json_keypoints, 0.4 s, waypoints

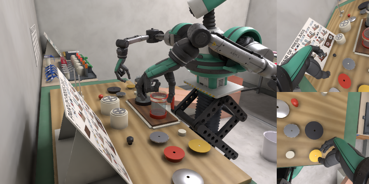R 375 -325 82, -50 29 -82, 71 -41 -58, 22, tips 15 28 124, 24 65 125, 6 66 125, -10 40 66, -21 39 60. L 513 322 225, 1 0 -100, -76 65 0, 66, tips 15 -6 124, 24 -87 126, 6 -88 125, -10 -40 66, -21 -39 60. Base. Camera 799 831 466, -38 -85 -36, -92 40 1
{"right": {"points": [435.2, -359.9, 180.0, 360.7, -316.4, 94.0, 390.3, -333.8, 69.8], "thumb": [15.1, 28.5, 124.4], "index": [23.5, 65.3, 125.4], "middle": [6.1, 65.7, 125.3], "ring": [-9.7, 40.3, 66.0], "little": [-21.5, 39.0, 59.7]}, "left": {"points": [512.3, 321.5, 345.0, 480.2, 349.5, 224.9, 545.8, 293.9, 225.2], "thumb": [15.5, -6.4, 124.0], "index": [23.7, -87.3, 125.5], "middle": [6.2, -87.6, 125.2], "ring": [-9.8, -40.1, 66.2], "little": [-21.5, -39.1, 60.0]}, "base": [0.0, 0.0, 0.000]}

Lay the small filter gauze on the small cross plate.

{"right": {"points": [432.4, -358.8, 142.9, 358.0, -315.5, 56.8, 387.6, -332.8, 32.7], "thumb": [15.2, 28.3, 124.4], "index": [23.5, 65.3, 124.7], "middle": [6.0, 65.7, 125.8], "ring": [-10.5, 40.3, 66.1], "little": [-21.3, 39.0, 59.7]}, "left": {"points": [512.2, 321.2, 344.9, 479.9, 349.5, 224.8, 545.8, 293.5, 225.0], "thumb": [15.3, -6.3, 124.0], "index": [23.7, -87.2, 125.6], "middle": [5.5, -87.5, 125.2], "ring": [-9.8, -40.1, 66.6], "little": [-21.3, -39.1, 60.3]}, "base": [0.0, 0.1, 0.000]}
